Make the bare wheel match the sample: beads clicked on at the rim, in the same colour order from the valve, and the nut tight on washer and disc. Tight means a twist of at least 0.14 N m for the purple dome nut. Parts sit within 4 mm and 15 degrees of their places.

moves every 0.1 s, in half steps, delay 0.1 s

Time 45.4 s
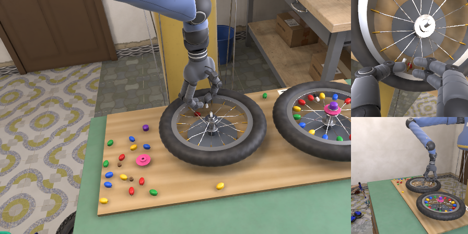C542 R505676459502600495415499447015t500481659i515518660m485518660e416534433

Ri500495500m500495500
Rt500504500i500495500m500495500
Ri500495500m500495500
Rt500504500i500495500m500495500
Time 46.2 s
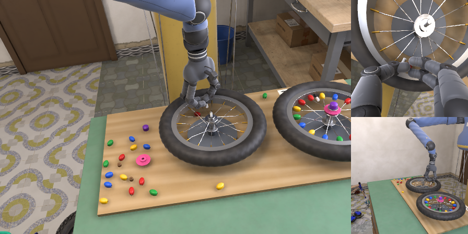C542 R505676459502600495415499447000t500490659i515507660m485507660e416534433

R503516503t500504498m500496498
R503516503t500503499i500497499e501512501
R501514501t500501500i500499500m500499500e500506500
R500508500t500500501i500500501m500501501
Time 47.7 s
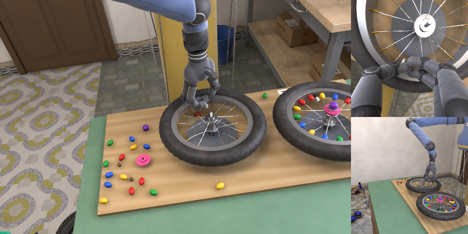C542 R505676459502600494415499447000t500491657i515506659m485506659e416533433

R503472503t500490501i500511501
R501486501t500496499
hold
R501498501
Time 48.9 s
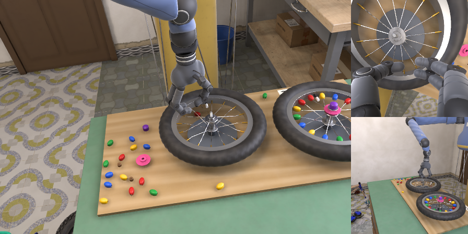C542 R494670445501600496413499450021t500477659i515521660m485521660e405526436

R433496412500508500500e437488526
R433494412501506501500e447486522
R433496412501506501500
R434500414501508501500
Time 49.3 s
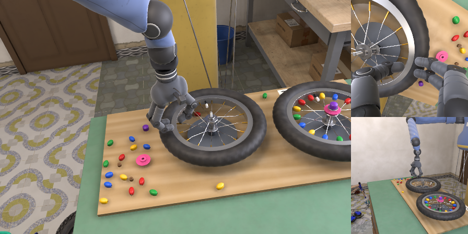C542 R480670426501600498411500454021t500477659i515521660m485521660e392523440

R431506414501508501500
R433514415500508500500
R435526418500506500500
R438538421500506500500e499520501
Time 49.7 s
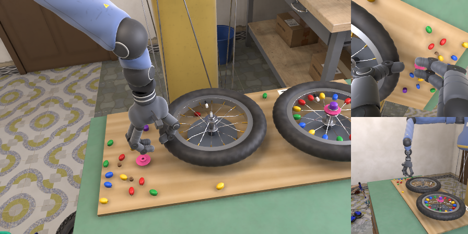C542 R466673407501600499409500460021t500477659i515521660m485521660e385522444

R441546421500506503500
R445546428500506503500
R453540437499506501500
R460532450
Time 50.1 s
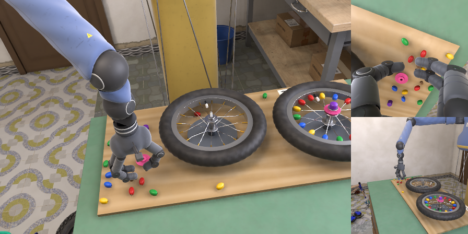C542 R454683391500600501407500463021t500477659i515521660m485521660e386527443

R469524463497504500500
R481514477
hold
R501498501500500500500
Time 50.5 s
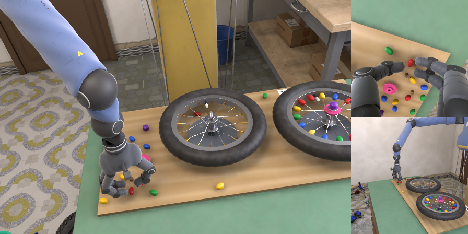C542 R448688384500600500406500466021t500477659i515521660m485521660e387531443

R503496503
R501496501
hold
R500500500499498501500
R500508500499496501500
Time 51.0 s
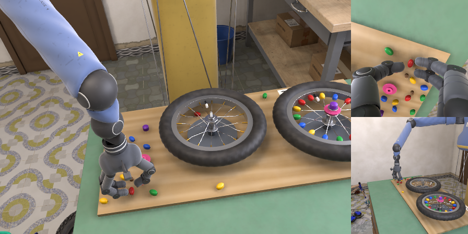C542 R448688384500600501406500466021t500477659i515521660m485521660e388531443

R499514499500494500500
R499514499
R500512500500498500500
R501512501
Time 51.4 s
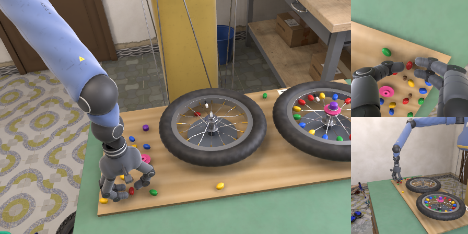C542 R448690383500600500407500463021t500477659i515521660m485521660e389533442

R503510503
R501508504
R500504503
hold
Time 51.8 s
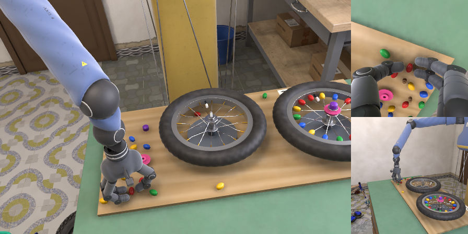C542 R448694383500600501407500462021t500477659i515521660m485521660e390535442

hold
Rt500505500i500495500m500496500
Rt500506500m500495500
Ri500494500m500495500
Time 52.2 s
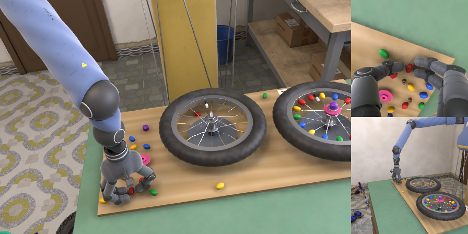C542 R448694383500600500407500462017t500480659i515519661m485520660e390535442

Rt500504500i500494500m500495500
Ri500494500m500495500
Rt500503500i500494500m500495500
Rt500498500i500494500m500500499
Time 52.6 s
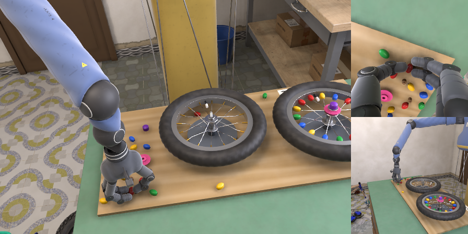C542 R448694383500600500407500462007t500484659i515512661m485515661e390535442

R503498503t500500499i500499499m500498499
Rt500503498i500500498m500497498
Rt500506497i500498498m500495498
hold
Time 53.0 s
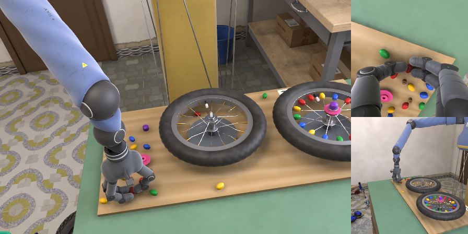C542 R448694383500600500407500462006t500484659i515509659m485514660e390535442

hold
Rm500494497
hold
hold
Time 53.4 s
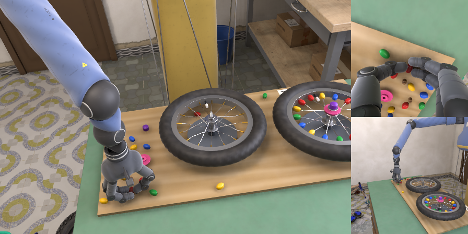C542 R448694383500600500407500462004t500484659i515507658m485515661e390535442

R503484506500498500500
R507470510
R517458525500498500500
R531454542500496500500
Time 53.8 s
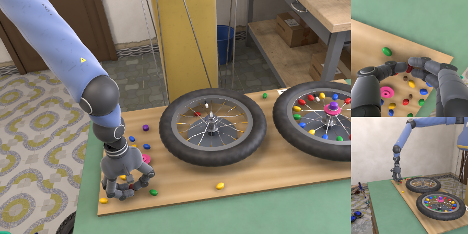C542 R448691384500600500408500462004t500484659i515507658m485515661e389533442

R543448558499494501500
R552446571499492501500e491470502
R558442577500492500500e497468500
R560442580500492500500e497472500
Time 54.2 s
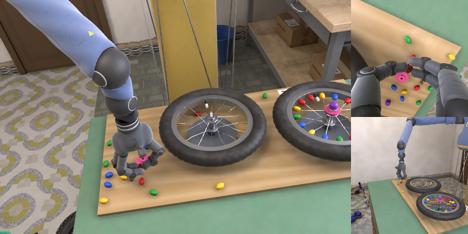C542 R458680397500600499410499457004t500484659i515507658m485515661e385527444

R562448582500490500500e503478497
R563456586501490499500e509482495
R563462586501490499500e514484492
R566474589501490501500e523496487
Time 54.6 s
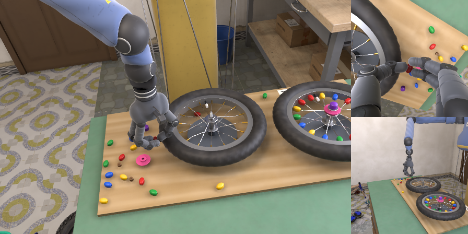C542 R470670414500600498413499451004t500484659i515507658m485515661e385520443

R568488592501490501500e530508483
R567502593500490500500e540516482
R567506593500490500500
R568506592500490500500
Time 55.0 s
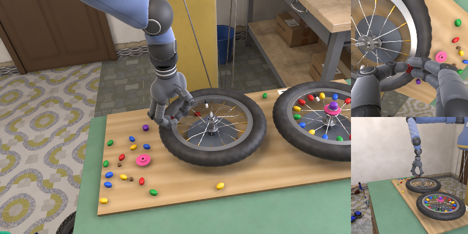C542 R483669433500600498417499445004t500484659i515507658m485515661e392521440

R567508593501490499500
R564506590501492499500
R559504582500492500500
R552504571500492500500e560518483
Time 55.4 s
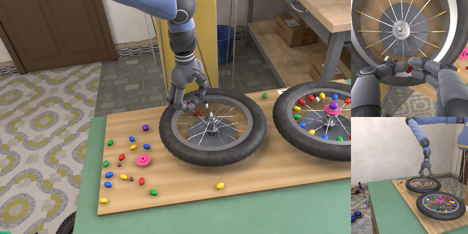C542 R496670452501600498420499440004t500484659i515507658m485515661e404525436

R543504556500494500500
R531502539500496500500
R516498523
hold
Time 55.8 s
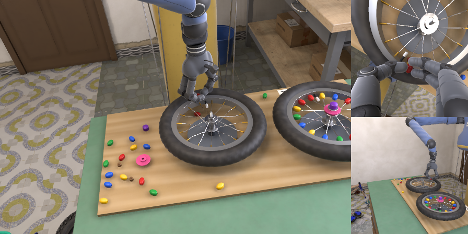C542 R504671462501600497423499436004t500484659i515507658m485515661e416529432

hold
hold
R503504494503504494500
R503508489506508489500
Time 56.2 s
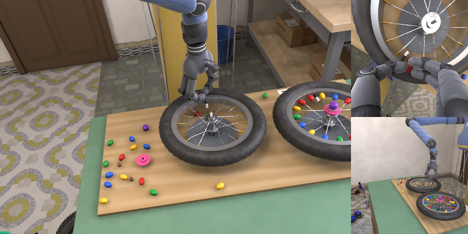C542 R504671462501600498423499436004t500484659i515507658m485515661e417529432

R502512487506508489500t500504498m500493496
R502516493505506493500
R503520497
R504520502
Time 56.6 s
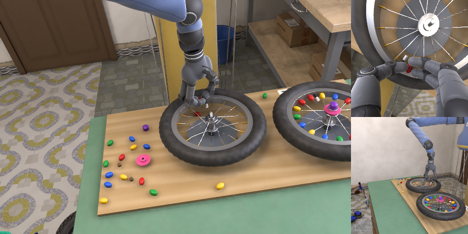C542 R505674460507600501420506440004t500484659i515507658m485515661e409532435

R503518503
R500516503
R500510503
hold
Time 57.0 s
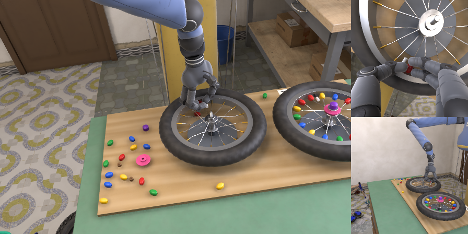C542 R505679460507600502420507441004t500484659i515507658m485515660e410535435

hold
Rt500503499m500496498
Rt500501500m500499500
Rt500498500i500502500m500502500
Rt500497500i500503500m500503500
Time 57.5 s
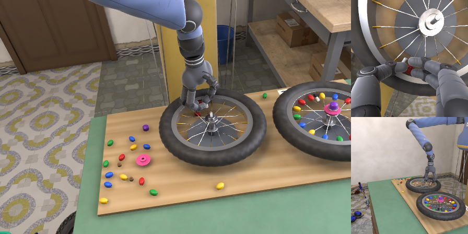C542 R505679460507600502420507441004t500484659i515506658m485515660e409536435

Rt500495500i500505500m500505500
Rt500495500i500505501
Rt500495500i500505501m500501500
Rt500496500i500504501
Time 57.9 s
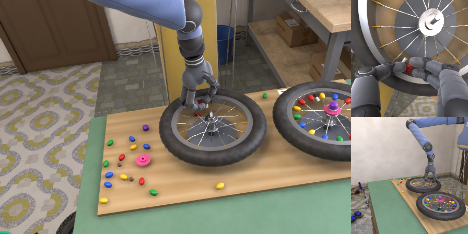C542 R505679460507600502420507441011t500480659i515510658m485519661e409536435

hold
Ri500503501
R501494501499502501500t500498501
R503484500493506504500
R503482500490510507500t500501501i500503501
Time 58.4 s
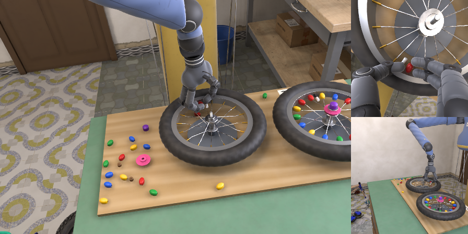C542 R505679460507600501419507441016t500477658i515513658m485519661e409535435

R503488500491510508500t500503500i500503501
R501494501493508507500i500503501
R501496501496504504500t500502500
R501498501
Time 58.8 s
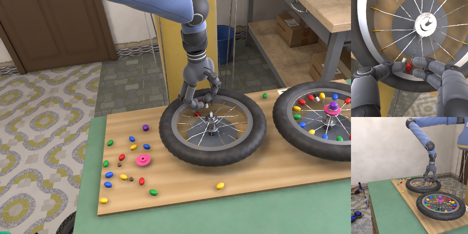C542 R505677459503600495416500446016t500479659i515516659m485519661e415534433

Rt500501500
Rt500506500i500496501m500494500
hold
Ri500495500m500494499
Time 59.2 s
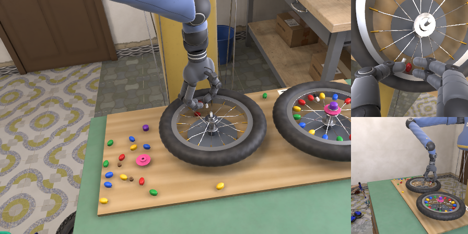C542 R505677459502600494415499447013t500481659i515517660m485517661e416534433

Rt500504500i500495500m500494500
Rt500504500i500495500m500495500
Rt500504500i500495500m500495500
R501502504t500504500i500496500
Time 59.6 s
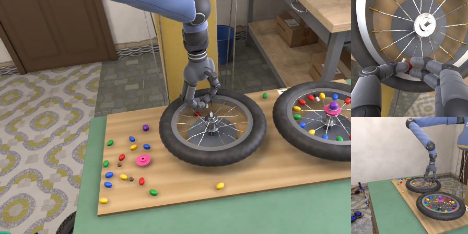C542 R505677459502600494415499447000t500487659i515510660m485510661e416534433

R501510504t500501499i500499499m500498499
R501516501t500503497i500497498m500497498
R501518501t500504497i500496498m500496498
R501520501
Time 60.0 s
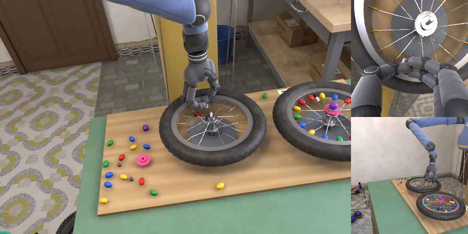C542 R505678459502600494415499447000t500491657i515507659m485506658e416535433

R501518501m500497501e501510501
R501516501
Rt500502501
hold
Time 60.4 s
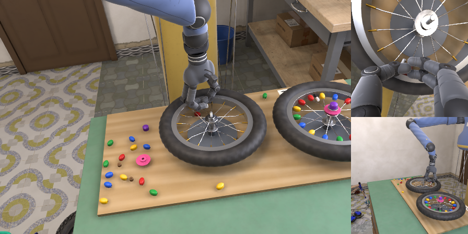C542 R505679459502600495415499447000t500493655i515505659m485506656e417535433

hold
R501498501
R497482500500504500500
R481468491500516500500t500498501i500503500m500502502
R458460478500528500500t500490502i500510501m500510502
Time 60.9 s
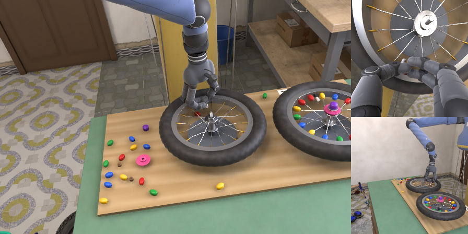C542 R505678459502600495415499447000t500492657i515505659m485505658e416534433

R435468468500542500500t500485503i500513500m500513501
R418478458500552500500t500488501i500513501m500514501e410476529
R410484452503556500500
R410486450503558500500
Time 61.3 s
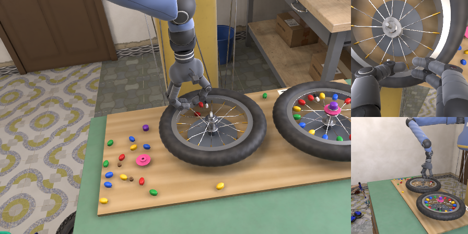C542 R492672452500600495404499473015t500479659i515517660m485517660e401529437

R411490451503558500500
R410494452503558500500
R411500451501558501500e420496543
R411508451500558500500e429500544
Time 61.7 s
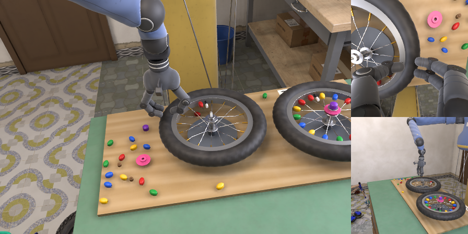C542 R473670441499600498401500515021t500477659i515521660m485522660e381527446

R414522454500556500500e437508541
R417534457501554499500
R422544457501550499500
R425548460501546499500
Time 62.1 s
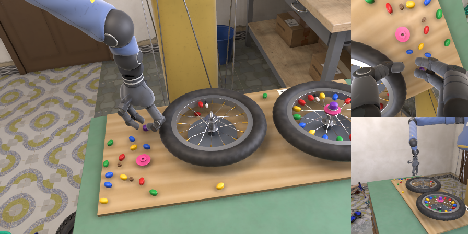C542 R455675431499600499416500554022t500477659i515521660m485522660e368528454

R433546466499542499500
R443538471499536499500
R458528478499528499500
R471520486499520501500e493508507
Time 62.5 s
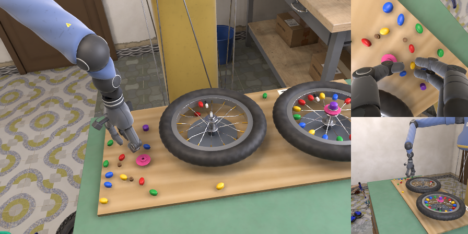C542 R440685423500600501436500577022t500477659i515521660m485522660e361534460

R485508492499512501500
R497500497
hold
hold
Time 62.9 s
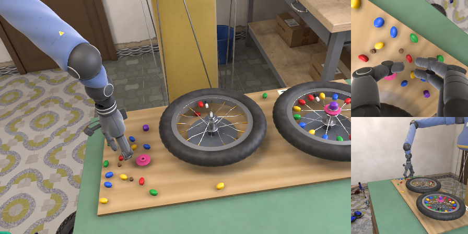C542 R436688420500600501444500583022t500477659i515521660m485522660e360535461

R501504501
R501512499500502500500
R501516499
R500514500500502500500
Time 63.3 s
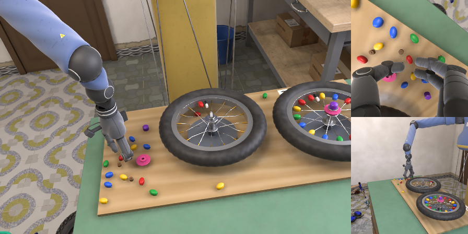C542 R436690420500600500445500583022t500477659i515521660m485522660e361536461

R500512503
R501510501
R501508501
R501506501
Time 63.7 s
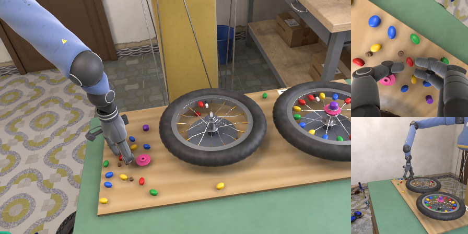C542 R436693420500600501445500584022t500477659i515521660m485522660e362537460

hold
R503500503
Rt500506500i500496500m500496500
Rt500507500i500495500m500495500
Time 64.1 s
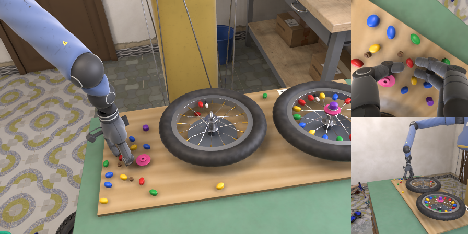C542 R436694420500600501445500584021t500478659i515521660m485522660e362538460

Ri500495500m500495500
Rt500503500i500495500m500495500
Rt500502500i500495500m500495500
Rt500503500i500495500m500495500
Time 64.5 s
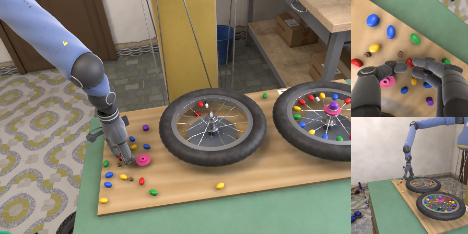C542 R436694420500600501445500584009t500484659i515516660m485516660e362538460

Rt500498500i500500499m500495500
Rm500495500
Rt500501499i500498499m500500499
Rt500504498i500497499m500500499
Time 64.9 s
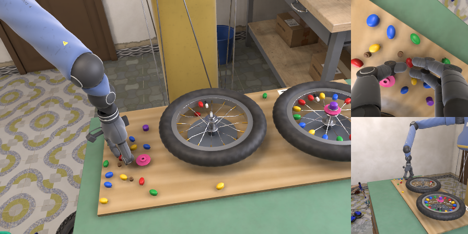C542 R436694420500600501445500584007t500483659i515515660m485510660e362538460

Rt500505498i500495499m500499499
Rt500506497i500494498m500497499
hold
Rm500498499
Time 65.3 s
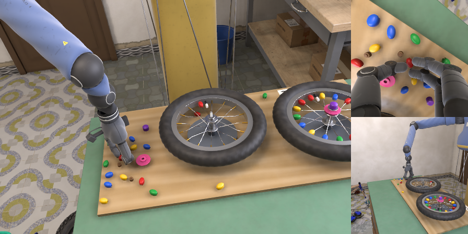C542 R436694420500600500445500584005t500484659i515515661m485509659e362538460

Ri500493497
hold
hold
R503484503500502500500
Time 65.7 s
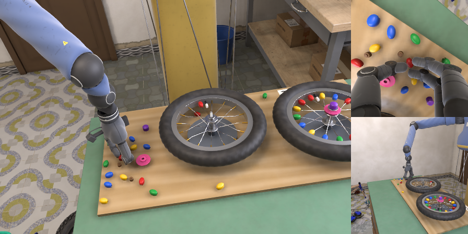C542 R436694420500600501445500584004t500484659i515515661m485507658e362538460

R508470506500508500500
R524458514500520500500
R541454524500534500500
R560450532500548500500e510494491
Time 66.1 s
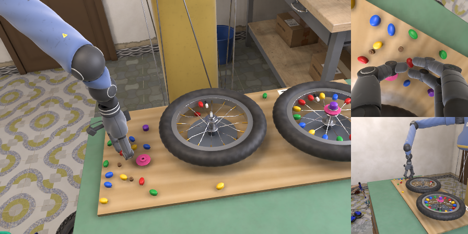C542 R438689421500600500451500587004t500485659i515515662m485507658e361537461

R571446538500558500500e516492485
R575444540501562499500
R576446544501562499500
R578448543501564499500
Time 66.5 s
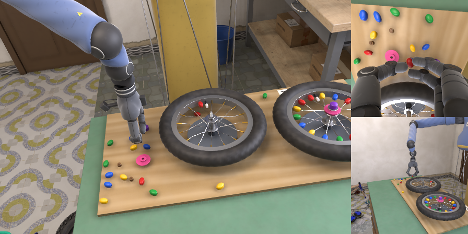C542 R453677429501600500494500600004t500485659i515515662m485507658e363535458

R578454543501564499500t500504498i500492495
R575462543503564500500e539504472
R576474544501564499500e544508471
R579488541501564499500
